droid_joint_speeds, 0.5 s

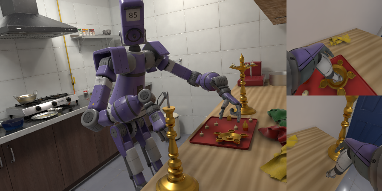R joints 20 39 -16 127 7 -87 94, 451 -254 128, 35 29 -89, 59 -80 -3, 52, tips 15 1 124, 15 93 125, 7 43 75, -10 40 66. L joints 58 41 -50 93 54 -51 46, 548 110 118, -6 -47 -88, -100 6 4, 51, tips 16 -1 125, 15 -92 126, 6 -43 74, -10 -41 66. Torso joints 502. Base. Camera 977 -959 505, -68 71 -19, 74 67 -12

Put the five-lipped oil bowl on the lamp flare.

[0.42, -0.42, -0.57, -0.37, -0.12, 0.16, -0.24, 0.46, 0.000, 0.000, 0.000, 0.000, 0.000, 0.000, 0.000, 0.000, 0.000, 0.000, 0.000, 0.000, -0.25, 0.16, 0.08, -0.01, -0.23, 0.17, 0.26, 0.46, 0.000, 0.000, 0.000, 0.000, 0.000, 0.000, 0.000, 0.000, 0.000, 0.000, 0.000, 0.000, 0.000, 0.000, 0.000, 0.000]
